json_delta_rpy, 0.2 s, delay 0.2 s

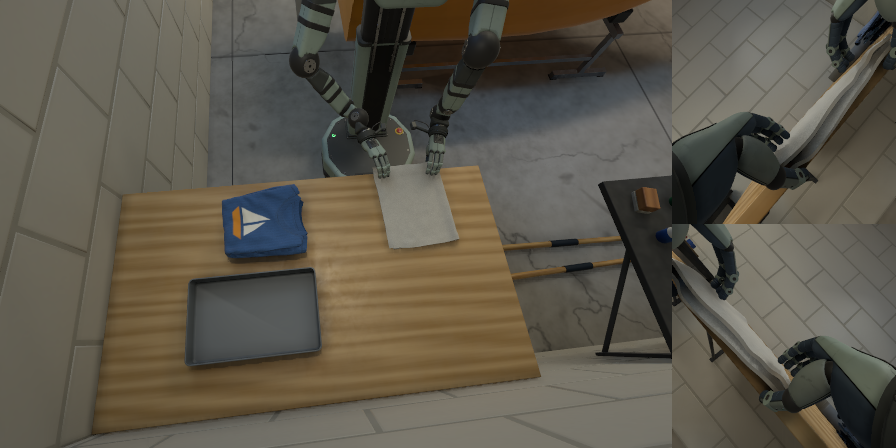R 483 -90 9, 68 20 -70, 68 19 71, 44, tips 13 12 104, 18 67 105, 3 70 105, -11 67 102. L 482 70 4, 67 -20 -71, -69 18 -70, 47, tips 12 -10 104, 18 -68 105, 3 -72 105, -11 -69 102. Base. Camera 1017 -336 982, -35 7 -94, 10 99 3

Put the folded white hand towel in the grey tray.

{"right": {"position": {"x": -0.9, "y": -0.4, "z": 0.3}, "grip": 0.46, "index": {"index_x": 0.0, "index_y": -1.4, "index_z": 0.0}, "ring": {"ring_x": 0.0, "ring_y": -2.7, "ring_z": 0.0}}, "left": {"position": {"x": -1.7, "y": 0.5, "z": 0.4}, "grip": 0.44, "thumb": {"thumb_x": 0.1, "thumb_y": -3.1, "thumb_z": 0.0}, "index": {"index_x": 0.0, "index_y": 2.9, "index_z": 0.0}, "middle": {"middle_x": 0.0, "middle_y": 4.1, "middle_z": 0.1}, "ring": {"ring_x": 0.0, "ring_y": 2.7, "ring_z": 0.0}}}
